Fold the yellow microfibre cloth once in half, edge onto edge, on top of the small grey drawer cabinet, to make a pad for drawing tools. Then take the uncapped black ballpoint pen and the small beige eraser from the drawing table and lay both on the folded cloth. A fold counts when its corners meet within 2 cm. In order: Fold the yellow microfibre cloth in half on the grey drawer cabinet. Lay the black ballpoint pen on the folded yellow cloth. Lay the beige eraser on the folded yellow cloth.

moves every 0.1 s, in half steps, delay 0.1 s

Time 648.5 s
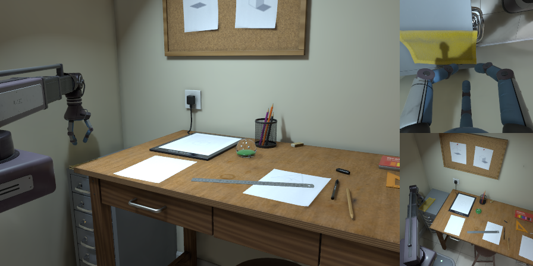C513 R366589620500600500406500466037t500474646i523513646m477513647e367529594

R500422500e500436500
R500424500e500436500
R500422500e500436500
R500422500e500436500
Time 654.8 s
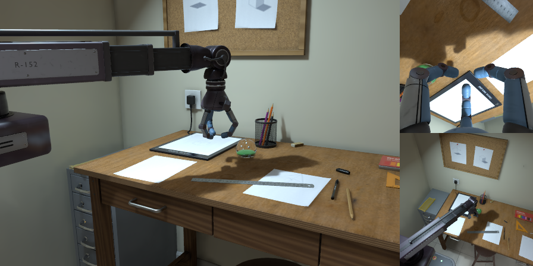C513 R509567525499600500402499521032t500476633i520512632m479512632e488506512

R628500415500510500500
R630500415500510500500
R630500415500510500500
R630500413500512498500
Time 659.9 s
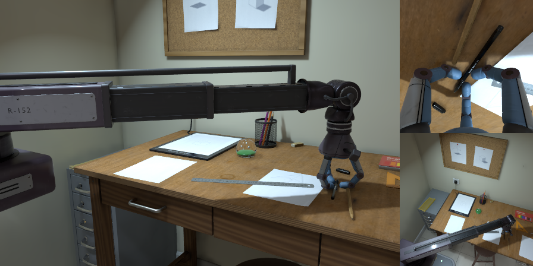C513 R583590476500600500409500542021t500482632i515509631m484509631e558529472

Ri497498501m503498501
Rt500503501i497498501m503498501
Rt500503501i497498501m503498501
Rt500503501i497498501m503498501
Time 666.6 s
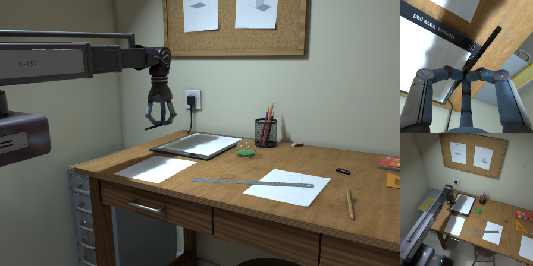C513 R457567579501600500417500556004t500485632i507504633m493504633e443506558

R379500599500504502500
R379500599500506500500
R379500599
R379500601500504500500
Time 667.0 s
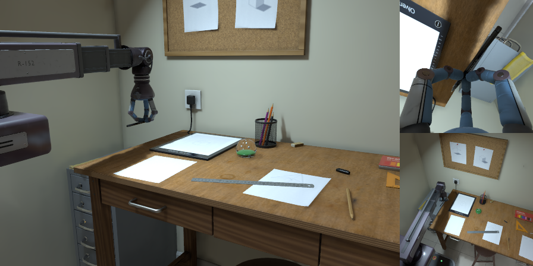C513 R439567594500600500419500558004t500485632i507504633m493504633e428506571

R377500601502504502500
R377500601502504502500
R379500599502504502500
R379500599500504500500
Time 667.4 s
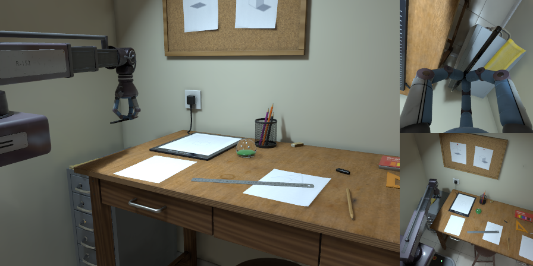C513 R420567609500600500420500560004t500485632i507504633m493504633e413506585

R379500599500504500500
R379500599500506500500
R379500599
R381500596
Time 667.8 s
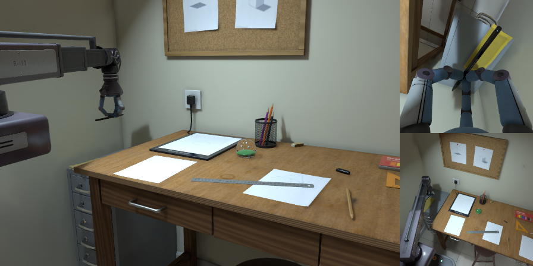C513 R402567624501600500421501562004t500485632i507504633m493504633e398506599

R396500586500504502500
R416500569
R446500543
R471500524
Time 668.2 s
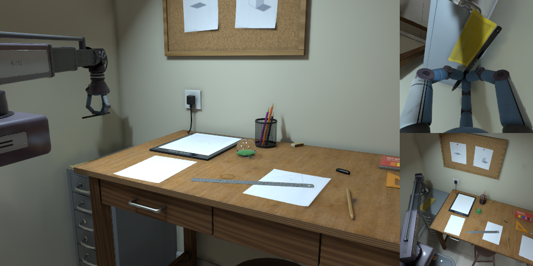C513 R386567637500600500423500564004t500485632i507504633m493504633e384506613

hold
hold
hold
hold
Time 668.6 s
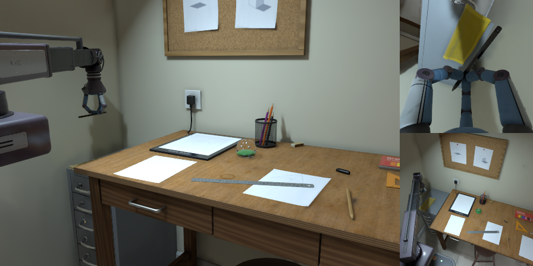C513 R382567640500600500423500564004t500485632i507504633m493504633e381506616

R500504500
R500510500e500510498
R500522500e500522498
R500536500e500536498
R500550500e500548498
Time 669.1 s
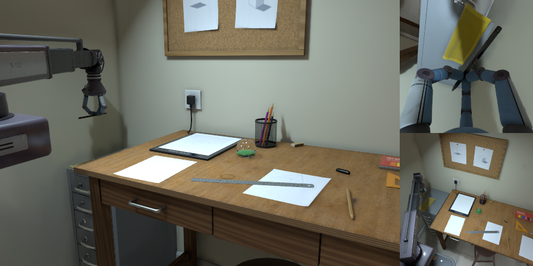C513 R382569640500600500423500564004t500485632i507504633m493504633e381507616

R500564500e500558498
R500576500e500562498
R500578500e500564498
R502576500e500564498
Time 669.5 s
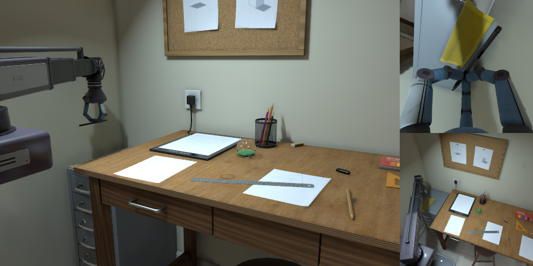C513 R382577640500600500423500564004t500485632i507504633m493504633e381515616

R502578500e500564498
R502578500e500564498
R500578500e498564498
R500576500e498564498
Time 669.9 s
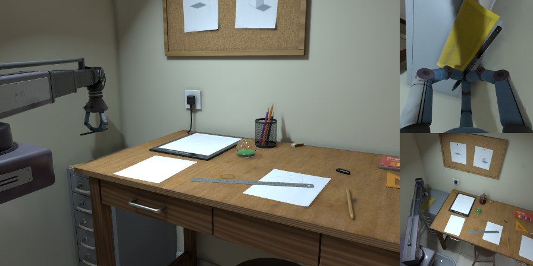C513 R382587640500600500423500564004t500485632i507504633m493504633e381525616

R500578500e498564498
R500578500e498564498
R500578500e498564498
R500576500e498564498
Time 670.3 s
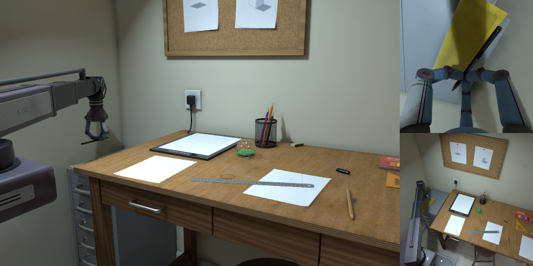C513 R382597640500600500423500564004t500485632i507504633m493504633e381535616

R500578500e498564498
R500576500e498564498
R500576500e498564498
R500576500e500564498
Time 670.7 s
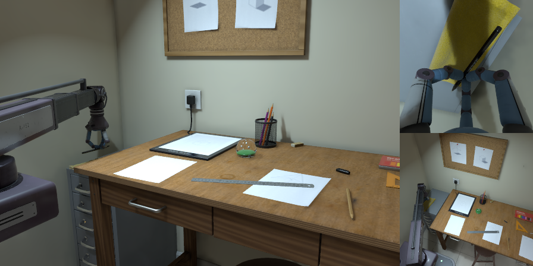C513 R382609640500600500423500564004t500485632i507504633m493504633e381547616

R500572500e500564498
R500562500e500562498
R500548500e500548498
R500530500
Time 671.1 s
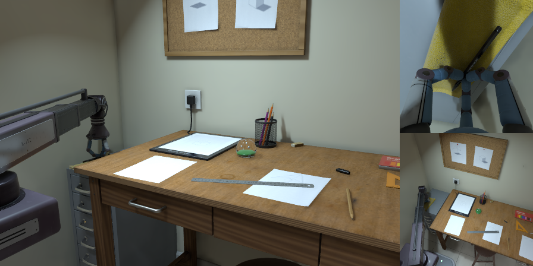C513 R382618640500600500423500564004t500485632i507504633m493504633e381557616

hold
hold
hold
hold
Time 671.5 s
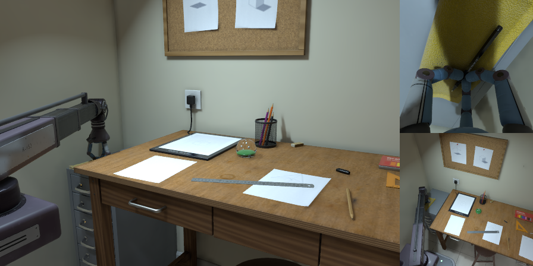C513 R382620640500600500423500564004t500485632i506504632m493504633e381558616

Ri496497497m504498497
Rt500500499i501500498m499500498
Rt500497500i508504500m493504499
Rt500495501i511506501m489506500
Rt500495501i510505501
hold
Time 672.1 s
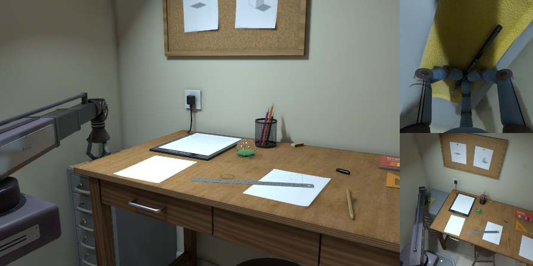C513 R382620640500600500423500564013t500483632i511507632m489506631e381558616

hold
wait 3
R500498500
R500492500e500492498
R500480500e500480498
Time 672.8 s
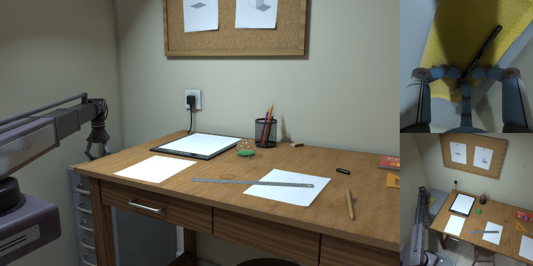C513 R382620640500600500423500564024t500480632i517510632m483510632e381558616

R500466500e500466498
R500452500e500454498
R500438500e500444498
R500426500e500438498
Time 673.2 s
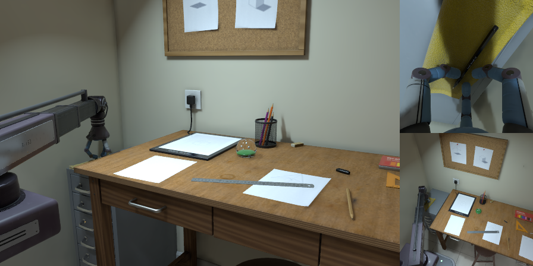C513 R382616640500600500423500564024t500480632i517510632m483510632e381554616

R500424500e500436498
R500422500e500436498
R500422500e500436498
R502420500e500436498
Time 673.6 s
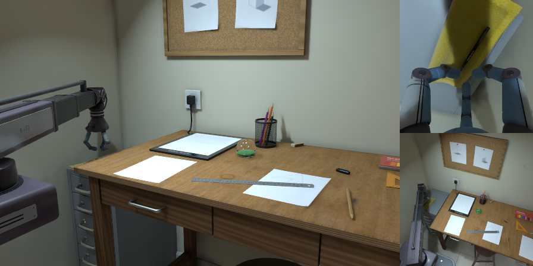C513 R382606640500600500423500564024t500480632i517510632m483510632e381545616

R502422500e500436498
R502422500e500436498
R500422500e498436498
R500420500e498436498
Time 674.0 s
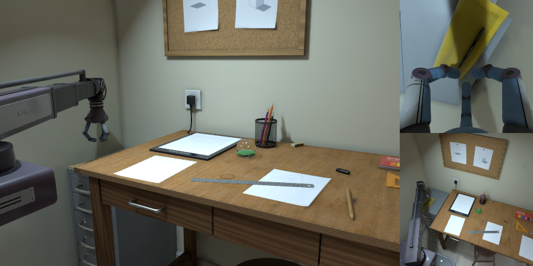C513 R382596640500600500423500564024t500480632i517510632m483510632e381535616

R500422500e498436498
R500422500e498436498
R500422500e498436498
R500422500e498436498
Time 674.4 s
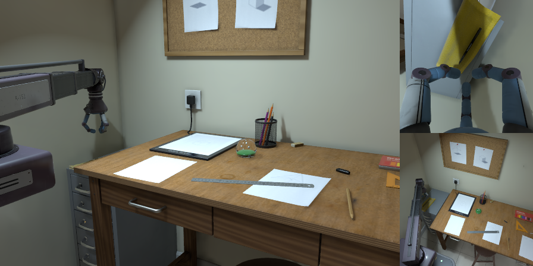C513 R382585640500600500423500564024t500480632i517510632m483510632e381522616

R500422500e498436498
R500422500e498436498
R500426500e498436498
R500436498e498436498
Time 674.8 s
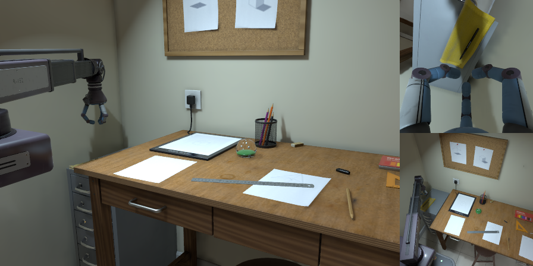C513 R382576640500600500423500564024t500480632i517510632m483510632e381515616

R500448498e498448498
R500466500e500466498
hold
hold
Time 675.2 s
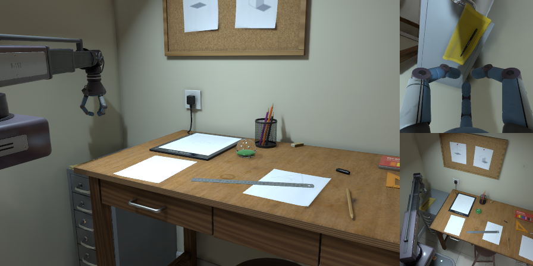C513 R382568640500600500423500564024t500480632i517510632m483510632e381506615

hold
R502500498
R514500491t500494500i505503500m495503500
R531500482500498500500t500490500i509505500m491505500
R558500467500494500500
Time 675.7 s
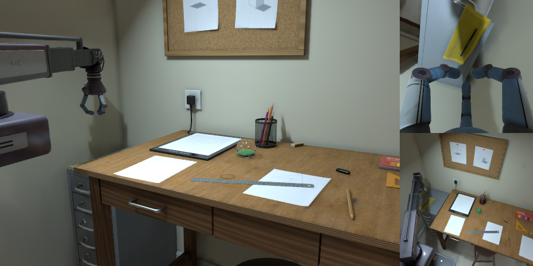C513 R382567640500600500423500564026t500479632i518510632m482510633e381506615

R584500451500490500500
R607500438500488500500
R622500427500486500500i501501500m499501500
R632500423500486498500
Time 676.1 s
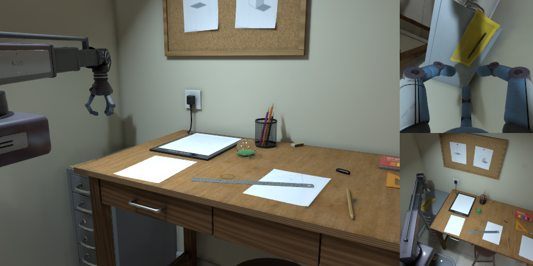C513 R392567634500600500421500561044t500470632i526515632m474515633e390506610

R636500421500486498500
R636500419500486498500
R636500419500486498500
R636500419500486500500
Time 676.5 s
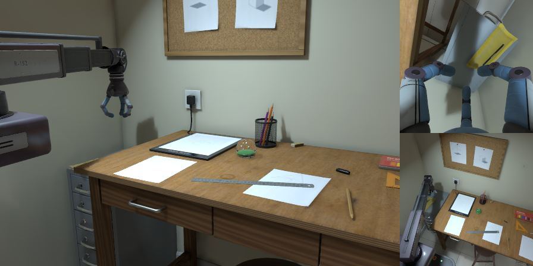C513 R415567621500600500416500554045t500470632i526515632m474515633e411506595

R636500419500486498500
R636500417500486498500
R636500417500486498500
R636500415500484498500
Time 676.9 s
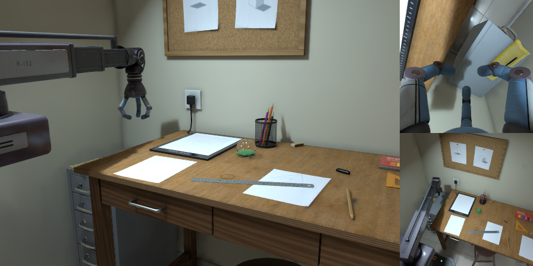C513 R433567611500600500413500549045t500470632i526515632m474515633e424506587

R636500415500484498500
R634500415502486498500
R634500413502486498500
R634500413500486500500
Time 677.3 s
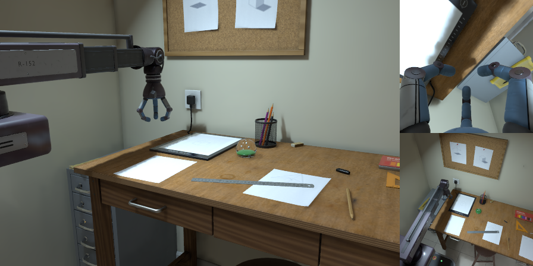C513 R453567598501600501409500541045t500470632i526515632m474515633e441506575

R633500411500486498500
R633500411500486498500
R631500411500486498500
R631500411502486498500
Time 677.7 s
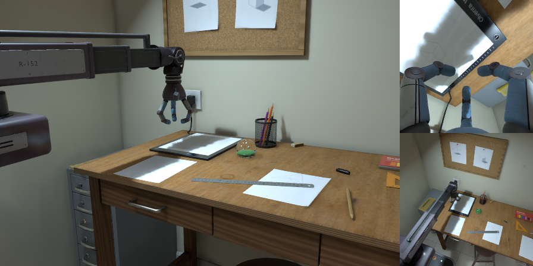C513 R476567583501600501406501534045t500470632i526515632m474515633e462506561

R631500411502486498500
R634500413502484498500
R636500415502484496500
R638500419502486496500
